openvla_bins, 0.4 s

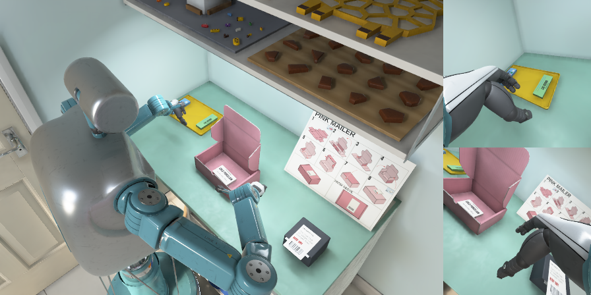R 98 194 1203, -11 60 79, 63 -57 52, 93, tips 15 -8 124, 21 97 127, 4 101 125. L -173 -138 1559, 44 56 70, 18 71 -68, 58, tips 15 -10 125, 21 -83 125, 4 -84 125. Base. Camera 1962, -3 -69 -73

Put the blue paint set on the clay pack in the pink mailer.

128 128 128 128 128 128 247 128 128 128 128 128 128 128 128 128 112 78 178 127 94 90 155 128 128 128 128 128 128 128 128 128 128 128 128
